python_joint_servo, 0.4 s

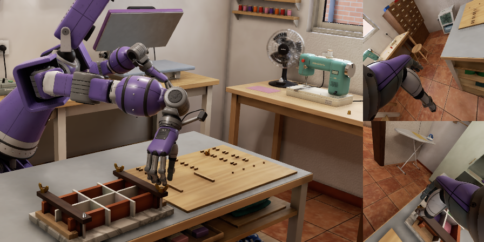R joints 138 58 -117 46 66 -91 105, 512 -658 119, 7 -8 -99, -46 -89 4, 26, tips 15 26 124, 21 67 125, 4 67 125, -12 68 122. L joints 59 70 -8 131 63 -89 41, 455 302 121, 0 0 -100, -100 0 0, 96, tips 15 12 123, 21 -106 124, 4 -106 125, -13 -107 122. Torso joints 360. Base. Camera 525 -1984 654, 2 96 -27, 100 0 4
right.servo_j([2.408, 1.011, -2.036, 0.794, 1.148, -1.596, 1.832])
right.gripper.move(0.026)
right.move_thumb(0.015, 0.026, 0.124)
right.move_index(0.021, 0.067, 0.125)
right.move_middle(0.004, 0.067, 0.125)
right.move_ring(-0.012, 0.068, 0.122)
left.servo_j([1.021, 1.228, -0.145, 2.286, 1.105, -1.562, 0.714])
left.gripper.move(0.096)
left.move_thumb(0.015, 0.012, 0.123)
left.move_index(0.021, -0.106, 0.124)
left.move_middle(0.004, -0.106, 0.125)
left.move_ring(-0.013, -0.107, 0.122)
torso.move(0.360)
base.move(0.000, 0.000, 0.000)

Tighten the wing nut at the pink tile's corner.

right.servo_j([2.515, 1.151, -2.034, 1.056, 1.069, -1.599, 1.756])
right.gripper.move(0.016)
right.move_thumb(0.015, 0.032, 0.124)
right.move_index(0.021, 0.063, 0.125)
right.move_middle(0.004, 0.063, 0.125)
right.move_ring(-0.012, 0.064, 0.122)
left.servo_j([1.021, 1.228, -0.145, 2.288, 1.106, -1.562, 0.715])
